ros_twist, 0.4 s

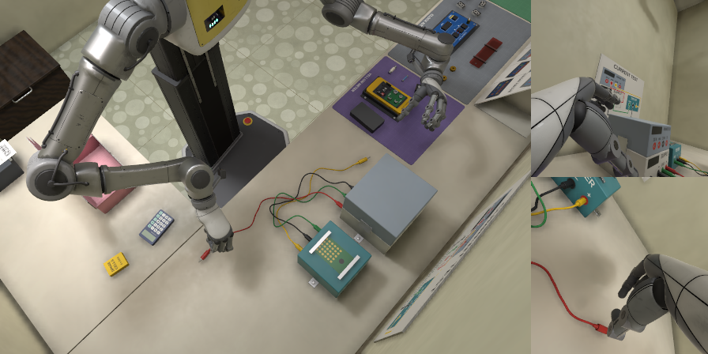R 382 -453 78, -9 -35 -93, 97 -26 0, 10, tips 17 32 122, 18 70 123, 7 47 80, -11 44 71. L 652 155 167, -10 -95 -30, -68 29 -67, 104, tips 9 10 133, 25 -112 135, 6 -113 135, -11 -113 131. Camera 758 -590 1234, -30 30 -91, 81 59 -7

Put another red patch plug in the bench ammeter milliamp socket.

right_twist: {linear: {x: -0.053, y: -0.083, z: -0.030}, angular: {x: -0.22, y: -0.02, z: 0.41}}
right_gripper: {position: 0.010}
right_thumb: {thumb_x: 0.000, thumb_y: 0.000, thumb_z: 0.000}
right_index: {index_x: 0.000, index_y: 0.000, index_z: 0.000}
right_middle: {middle_x: 0.000, middle_y: 0.000, middle_z: 0.000}
right_ring: {ring_x: 0.000, ring_y: 0.000, ring_z: 0.000}
left_twist: {linear: {x: 0.000, y: 0.000, z: 0.000}, angular: {x: 0.00, y: 0.00, z: 0.00}}
left_gripper: {position: 0.104}
left_thumb: {thumb_x: 0.000, thumb_y: 0.000, thumb_z: 0.000}
left_index: {index_x: 0.000, index_y: 0.000, index_z: 0.000}
left_middle: {middle_x: 0.000, middle_y: 0.000, middle_z: 0.000}
left_ring: {ring_x: 0.000, ring_y: 0.000, ring_z: 0.000}
